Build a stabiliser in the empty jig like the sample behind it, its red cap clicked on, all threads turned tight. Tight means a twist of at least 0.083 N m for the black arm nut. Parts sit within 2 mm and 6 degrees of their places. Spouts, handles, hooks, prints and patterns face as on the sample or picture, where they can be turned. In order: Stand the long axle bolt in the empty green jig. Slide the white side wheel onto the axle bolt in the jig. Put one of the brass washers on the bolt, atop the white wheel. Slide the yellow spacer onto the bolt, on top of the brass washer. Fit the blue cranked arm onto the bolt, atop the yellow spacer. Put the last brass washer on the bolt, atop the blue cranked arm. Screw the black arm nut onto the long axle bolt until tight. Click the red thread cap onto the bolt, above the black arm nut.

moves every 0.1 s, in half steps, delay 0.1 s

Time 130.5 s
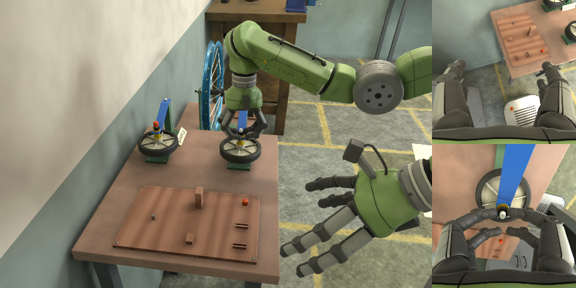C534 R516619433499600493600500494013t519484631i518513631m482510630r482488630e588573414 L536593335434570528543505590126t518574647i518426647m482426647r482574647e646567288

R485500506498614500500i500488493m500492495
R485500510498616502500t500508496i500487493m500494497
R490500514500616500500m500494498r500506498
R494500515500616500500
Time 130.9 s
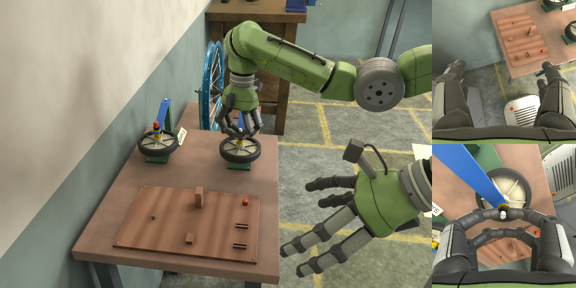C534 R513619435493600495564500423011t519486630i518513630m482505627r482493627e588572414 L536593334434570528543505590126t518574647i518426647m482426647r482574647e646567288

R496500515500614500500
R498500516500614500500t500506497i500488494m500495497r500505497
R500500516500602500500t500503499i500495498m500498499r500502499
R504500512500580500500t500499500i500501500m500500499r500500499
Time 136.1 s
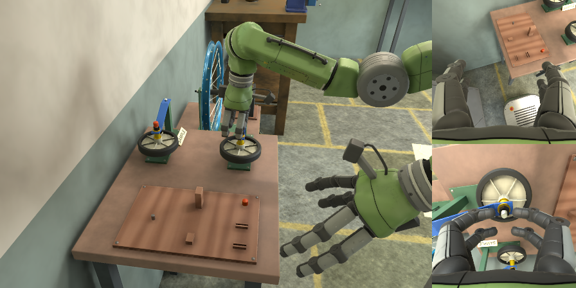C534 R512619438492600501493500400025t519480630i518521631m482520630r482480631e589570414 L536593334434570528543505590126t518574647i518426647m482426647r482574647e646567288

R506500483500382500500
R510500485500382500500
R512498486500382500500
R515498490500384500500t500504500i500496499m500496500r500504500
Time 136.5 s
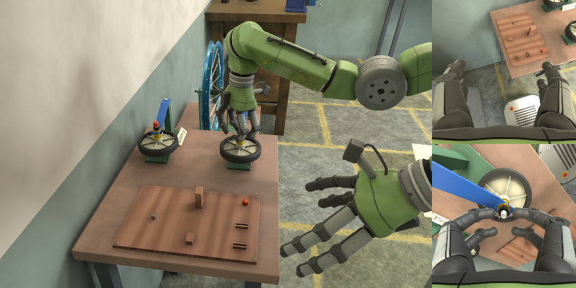C534 R513619435494600495570500429025t519480630i518521631m482520630r482480631e588572414 L536593334434570528543505590126t518574647i518426647m482426647r482574647e646567288

R517500492500384500500t500505500i500494499m500495500r500505500
R518500496500388500500r500505500
R516500498500406500500t500503500i500495500m500495500r500505500
R512498500500430500500t500502500i500495500m500495500r500505500
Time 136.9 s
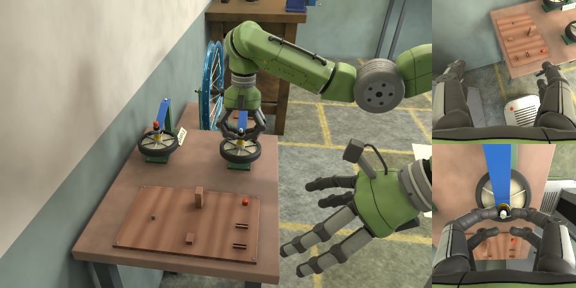C534 R517619433500600492600500502016t519484630i518516630m482516630r482485631e588574414 L536593334434570528543505590126t518574647i518426647m482426647r482574647e646567288

R506500501500462500500t500502500m500495500r500505500
R500500500500498500500t500499500i500499500m500499500r500501500e496506501
R496500499500540500500t500502498i500496497m500496497r500504497e496506501
R490500499500574500500t500505497i500491495m500493495r500507495
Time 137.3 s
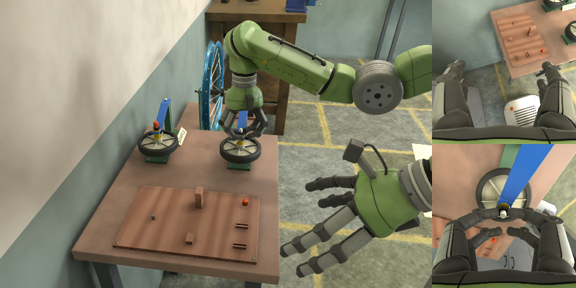C534 R518619433501600492598500520013t519485630i518513631m482512630r482489631e588575414 L536593334434570528543505590126t518574647i518426647m482426647r482574647e646567288

R486498502500598500500t500506496i500490494m500491494r500509494
R484498504500612500500t500508497i500489495m500492496r500508496
R487500508500616500500i500489495m500494498r500506498
R487498510500616500500i500488495
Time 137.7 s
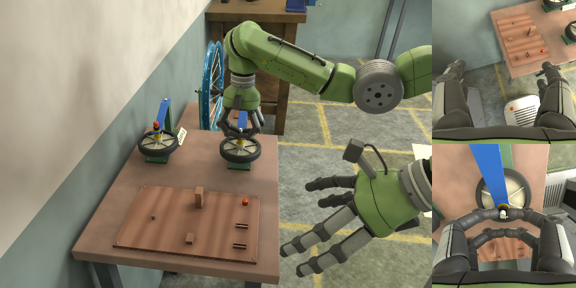C534 R514619434496600493587500450011t519486630i518512630m482507627r482494627e588573414 L536593334434570528543505590126t518574647i518426647m482426647r482574647e646567288

R490500514500618500500i500488494
R492500515500618502500r500506497
R496500517500618502500
R500500516498610500500t500505497i500492496m500496498r500504498
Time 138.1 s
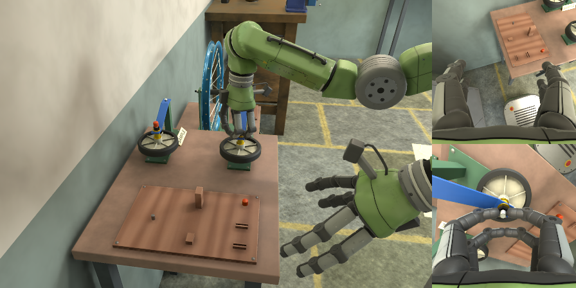C534 R512619437492600499519500402010t519486630i518512631m482507628r482494628e589570414 L536593334434570528543505590126t518574647i518426647m482426647r482574647e646567288

R504500514498594500500t500501499i500498499m500499499r500501499
R504500512500570500500t500499500i500501500m500501500r500499500
R503500506502538500500t500498500i500502500m500502500r500498500
Rt500498500i500502500m500502500r500498500
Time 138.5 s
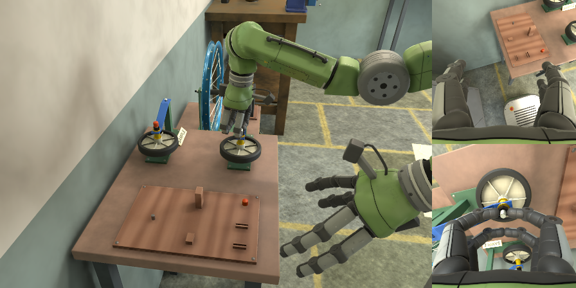C534 R512619440493600503459500409012t519485630i518513631m482507628r482493628e589568414 L536593334434570528543505590126t518574647i518426647m482426647r482574647e646567288

Rt500497500i500503500m500503500r500497500
Rt500494500i500507500m500509501r500490501
Rt500495500m500510502r500489502
Rt500497500i500504500m500509502
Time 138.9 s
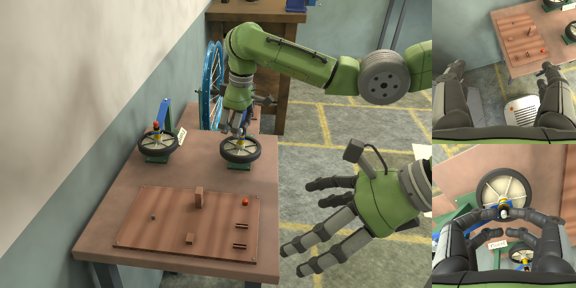C534 R512619440493600504458500409021t519481630i518518631m482513628r482488629e589568414 L536593334434570528543505590126t518574647i518426647m482426647r482574647e646567288

Rr500494502
Rm500503501r500497501
R500500498500482500500
R499500492500450500500
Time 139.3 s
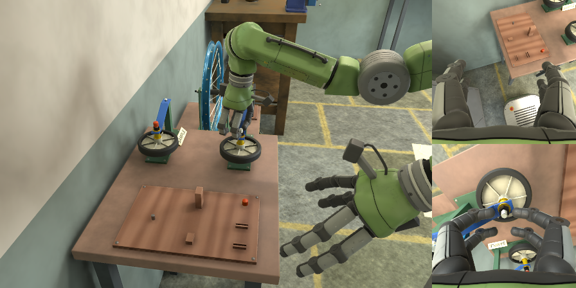C534 R512619440493600504459500409025t519479630i518520631m482520630r482480630e589568414 L536593334434570528543505590126t518574647i518426647m482426647r482574647e646567288

R500500488500420500500
R502500484500400500500
R504500483500390500500t499501501
R506500485498386500500
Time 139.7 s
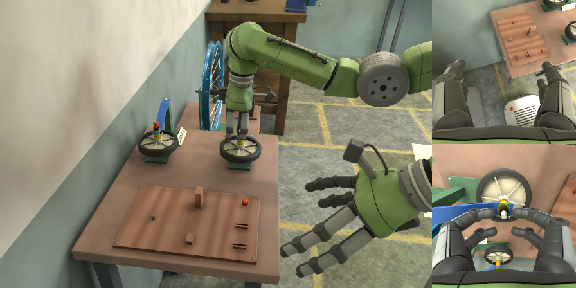C534 R512619437492600499518500402025t519479630i518520631m482520630r482480631e589570414 L536593334434570528543505590126t518574647i518426647m482426647r482574647e646567288

R508498487498386500500e496516503 Le500498500
R513498488500386500500
R515500490500386500500t500505500i500495500m500495501r500505500
R517498492500386500500
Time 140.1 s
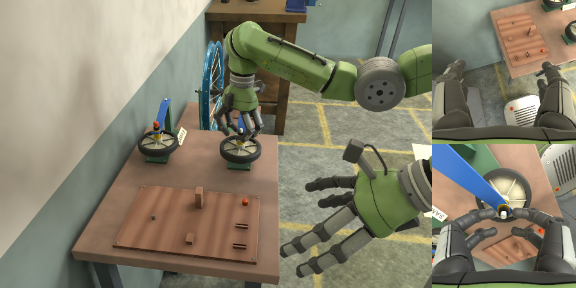C534 R514619434496600493585500447024t518480631i518520631m482520630r482480631e588573414 L536593335435570528543505590126t518574647i518426647m482426647r482574647e646567288

R516500496500398500500i500495500m500495500r500505500
R514500498500416500500t500503500i500495500m500494500r500505500
R510498499500442500500t500503500i500495500m500494500r500505500
R506500499500472500500t500500499i500495500r500505500
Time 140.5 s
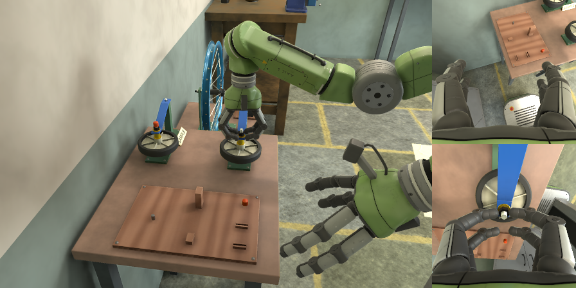C534 R517619433501600492599500513013t518485631i518515631m482514631r482486631e588574414 L536593334434570528543505590126t518574647i518426647m482426647r482574647e646567288

R500500500500512500500t500501498i500496497m500497497r500503498
R494500501500550500500t500503496i500492495m500495495r500506496
R490500501500580500500t500507495i500490493m500492493r500508494
R486498502500600500500t500506496i500491495m500494496
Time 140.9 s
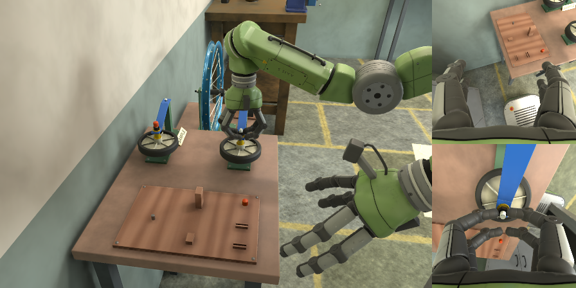C534 R517619433500600492600500496011t518485630i518512630m482508628r482492628e588573414 L536593335434570528543505590126t518574647i518426647m482426647r482574647e646567288

R485498506500610500500t500508497i500489495m500494498r500506498
R485498508500614500500
R489498512500614500500i500488494m500494499
R492498513500612502500e504496497
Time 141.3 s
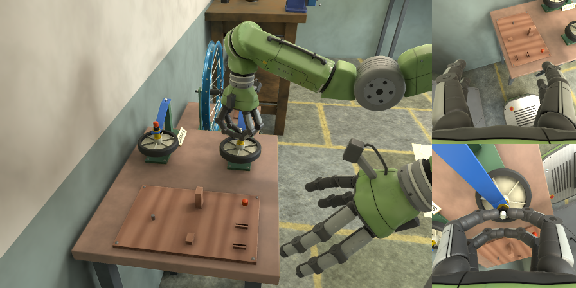C534 R513619435494600494567500426010t518486630i518513631m482506627r482494628e588571414 L536593334434570528543505590126t518574647i518426647m482426647r482574647e646567288

R494500515500614502500e504496499
R498500516500614500500e502494500
R500500516500604500500t500504499i500493497m500497499r500503499
R504500514500586500500t500499500i500499500m500500499r500501500
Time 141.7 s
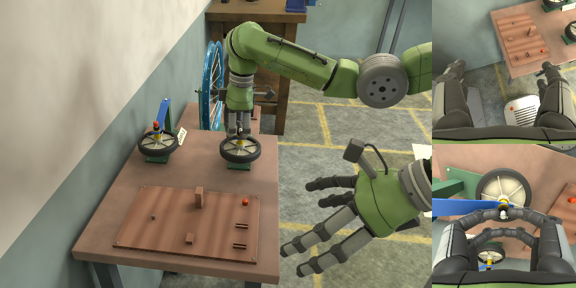C534 R512619438492600500492500400010t518486630i518513631m482505628r482494628e589569414 L536593334434570528543505590126t518574647i518426647m482426647r482574647e646566288

R503500508500558500500i500501500m500501500r500499500
R503500504500526500500t500498500i500502500m500502500r500498500
Rt500498500i500503500m500502500r500498500
R502500500500500500500t500497500i500503500m500503500r500497500
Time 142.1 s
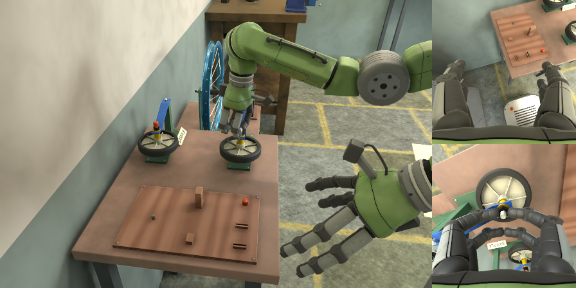C534 R512619440493600503458500409014t518485631i518514631m482507628r482492629e589568414 L536593334434570528543505590126t518574647i518426647m482426647r482574647e646566288

Rt500493500i500507500m500511501r500490501
Rt500496500m500511502r500490501
Ri500504499m500510502r500491501
Rr500495501
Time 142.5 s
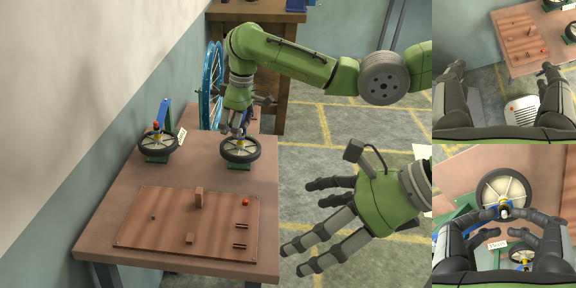C534 R512619440493600503458500409025t518479631i518520631m482516629r482483630e589569414 L536593335434570528543505590126t518574647i518426647m482426647r482574647e646566288

R500498500500494500500
R499498496500466500500t501500500
R499500490500434500500
R500500486500408500500
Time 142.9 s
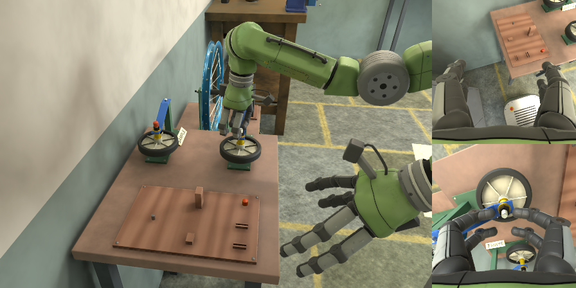C534 R512619439492600502473500404026t518479630i518521630m482520630r482480630e589569414 L536593334434570528543505590126t518574647i518426647m482426647r482574647e646566288

R502500484500394500500
R504500483500386502500
R506500483500384500500
R510498486500386500500
